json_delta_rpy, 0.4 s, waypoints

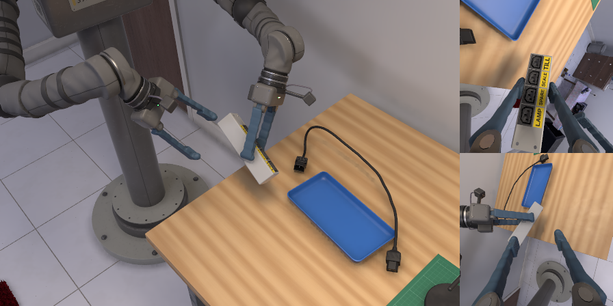R 687 -30 233, 25 56 -79, 47 -78 -41, 82. L 723 83 140, 26 -54 -80, 39 -71 59, 49. Camera 1418 -371 986, -61 34 -71, 55 83 -7

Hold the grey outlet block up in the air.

{"right": {"position": {"x": -2.4, "y": 14.5, "z": 18.1}, "rotation": {"roll": 1.0, "pitch": 1.9, "yaw": -3.0}}, "left": {"position": {"x": 1.5, "y": 9.3, "z": 6.4}, "rotation": {"roll": -2.7, "pitch": 9.8, "yaw": 16.3}, "grip": 0.32}}
